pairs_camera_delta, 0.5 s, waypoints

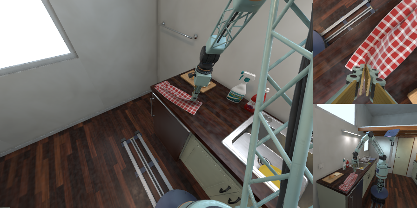R 287 -47 879, -1 66 75, 18 -74 65, 2. Base. Head 19 48. Camera 907, 0 -66 -75

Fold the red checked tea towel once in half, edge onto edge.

position x=+52 y=+3 z=-37 rotation rx=-0.4 ry=-7.1 rz=-9.0 grip=-2 | base forward=+0 left=+0 turn_left=+0.0
